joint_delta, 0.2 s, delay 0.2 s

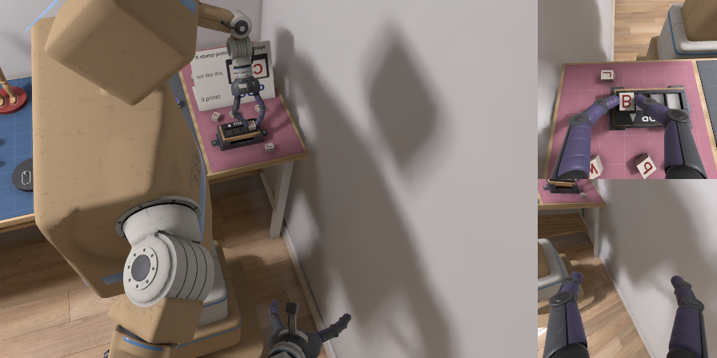R joints -53 48 48 141 -57 0 126, 254 -319 259, 55 53 -64, 82 -51 27, 126, tips 0 -74 146, 0 74 147. L joints 38 54 -57 64 -67 18 88, 333 347 75, 1 -60 -80, -100 -1 0, 20, tips 0 18 146, 0 -19 146. Torso joints 644. Base. Camera 57 -499 1090, 22 51 -83, 95 -30 6

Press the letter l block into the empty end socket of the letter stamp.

L497500501502502499501514t500508500i500494500 B500500500
